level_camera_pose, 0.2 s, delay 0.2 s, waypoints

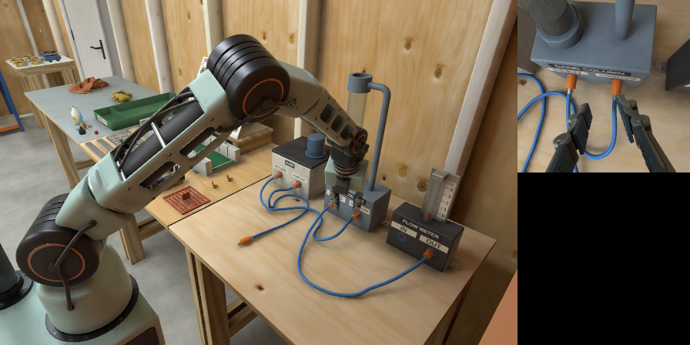R 238 563 776, 18 92 36, 90 -1 -43, 40. Base. Camera 670, -1 50 86, 100 2 0
R559641444518592536590499457040 B500500500

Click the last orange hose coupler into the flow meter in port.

R551640443505592539599500486040
